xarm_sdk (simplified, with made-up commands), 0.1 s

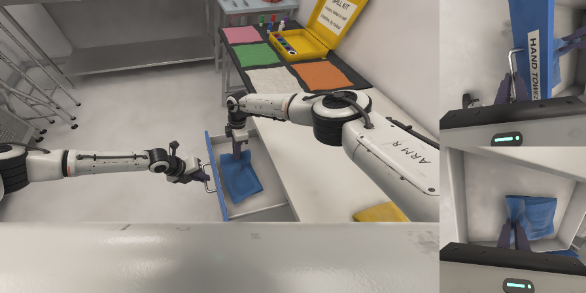R 486 -73 731, -26 -5 -97, -94 -21 26, 10. L 393 63 692, 11 -49 -87, 20 -84 50, 12. Base. Head 0 57. Camera 139 0 1348, 54 0 -84, 0 -100 0
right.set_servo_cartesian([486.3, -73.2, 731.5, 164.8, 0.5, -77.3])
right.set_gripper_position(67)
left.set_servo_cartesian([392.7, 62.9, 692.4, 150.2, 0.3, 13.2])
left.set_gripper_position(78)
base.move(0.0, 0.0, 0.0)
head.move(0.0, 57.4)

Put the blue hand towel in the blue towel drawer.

right.set_servo_cartesian([501.4, -70.4, 718.9, 165.2, 0.2, -77.3])
right.set_gripper_position(38)
left.set_servo_cartesian([393.7, 63.4, 692.3, 150.1, -0.1, 12.7])
left.set_gripper_position(0)
